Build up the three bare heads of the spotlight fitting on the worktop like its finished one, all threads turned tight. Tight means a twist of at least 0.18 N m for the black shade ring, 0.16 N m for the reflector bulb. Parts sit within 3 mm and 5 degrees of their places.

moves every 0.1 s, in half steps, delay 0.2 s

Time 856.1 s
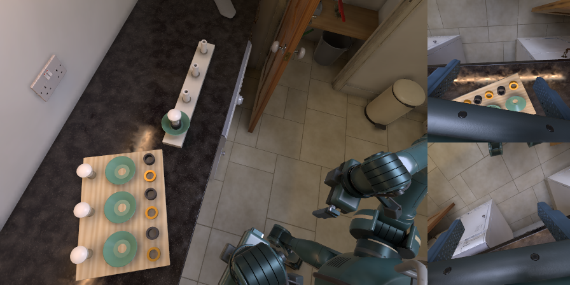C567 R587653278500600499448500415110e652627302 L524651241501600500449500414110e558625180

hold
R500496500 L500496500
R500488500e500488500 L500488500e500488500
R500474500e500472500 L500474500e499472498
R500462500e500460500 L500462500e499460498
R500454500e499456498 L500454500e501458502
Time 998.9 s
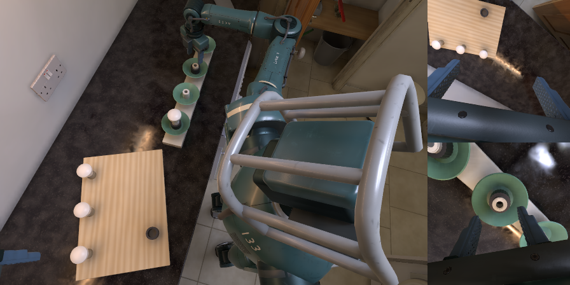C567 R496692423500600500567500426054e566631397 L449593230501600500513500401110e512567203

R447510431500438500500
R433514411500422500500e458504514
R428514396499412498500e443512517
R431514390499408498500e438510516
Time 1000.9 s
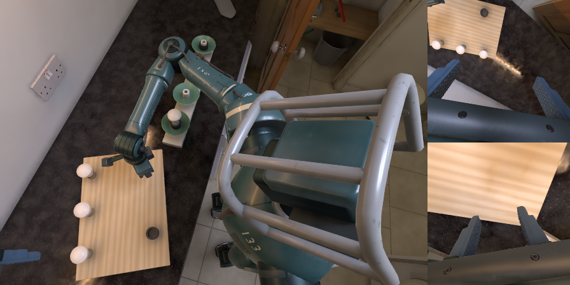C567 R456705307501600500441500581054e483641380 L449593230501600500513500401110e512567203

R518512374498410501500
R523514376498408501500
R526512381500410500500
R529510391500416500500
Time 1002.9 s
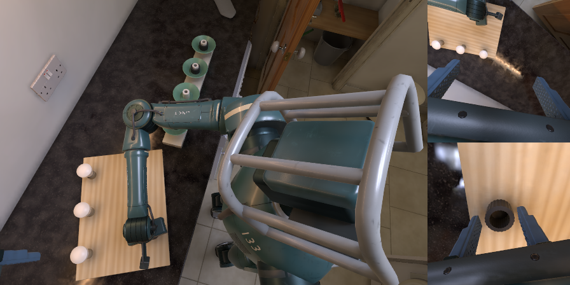C567 R465719258500600500406500466054e462650332 L449593230501600500513500401110e512567203

R500500500
R500500500500500500482
hold
hold
hold
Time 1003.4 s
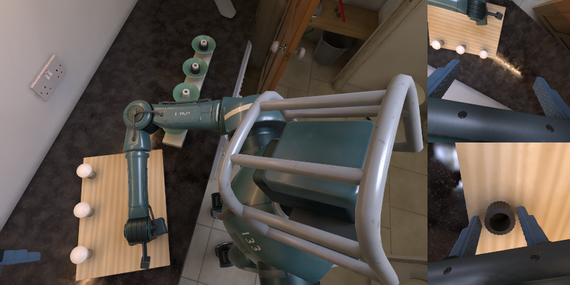C567 R465721258500600500406500466053e462651332 L449593230501600500513500401110e512567203

hold
hold
R496480509
R490462524500498500500
R477456558500492500500
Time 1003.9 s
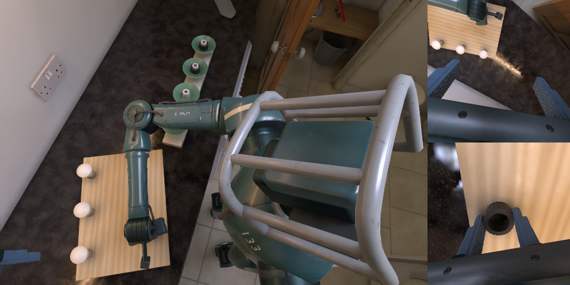C567 R465721258500600500406500466040e462651332 L449593230501600500513500401110e512567203

R467462591500488500500
R465466612500486500500
R469470619501484502500
R476470623503484501500e545468608
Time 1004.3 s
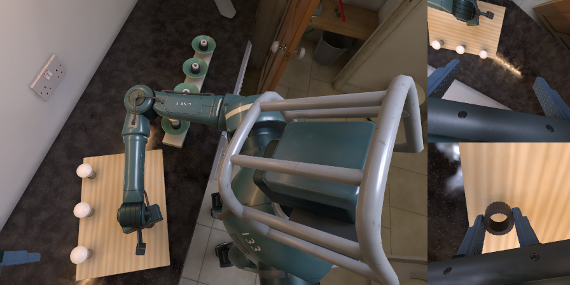C567 R461713270500600500408500461040e463646344 L449593230501600500513500401110e512567203

R481470624502484499500e557464608
R486472626502484499500
R494472626503484501500
R503472626503484501500
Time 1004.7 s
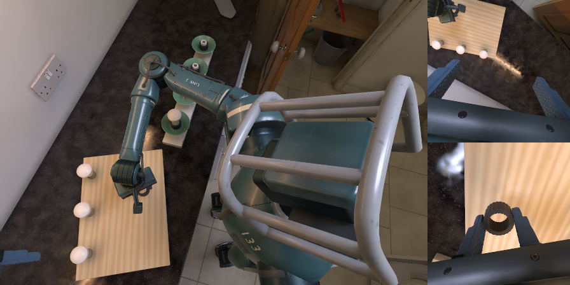C567 R455706295500600499413500451040e473639368 L449593230501600500513500401110e512568204

R507470626503484501500
R513470625502486499500
R519470622502486499500
R526472620504484498500
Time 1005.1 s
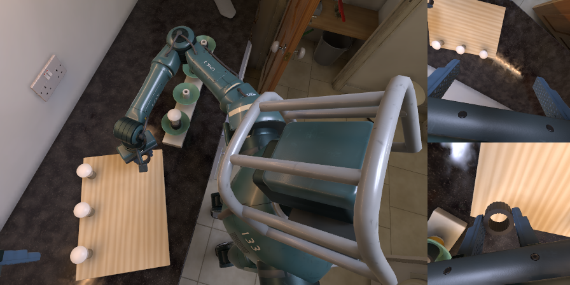C567 R455701319500600499419500442040e492636387 L449593230501600500513500401110e512568204

R533470619504484500500
R538470616502484499500
R543470613502484499500
R548470608502486499500
